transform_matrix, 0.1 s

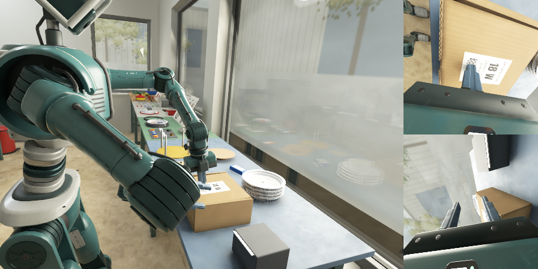R 408 -172 168, 97 0 -25, -25 0 -97, 50. L 469 1 109, 17 0 -99, 99 0 17, 0. Base. Camera 184 -757 527, 32 91 -26, 95 -32 6
right matrix: 0.004 -0.254 0.967 0.408 -1.000 0.001 0.004 -0.172 -0.002 -0.967 -0.254 0.168; gripper: 0.050
left matrix: -0.002 0.986 0.166 0.469 1.000 0.001 0.005 0.001 0.005 0.166 -0.986 0.109; gripper: 0.000
base: 0.000 0.000 0.000

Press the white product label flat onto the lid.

right matrix: 0.003 -0.255 0.967 0.408 -1.000 0.000 0.003 -0.172 -0.001 -0.967 -0.254 0.168
left matrix: -0.001 0.986 0.164 0.469 1.000 0.000 0.004 0.001 0.004 0.164 -0.986 0.110
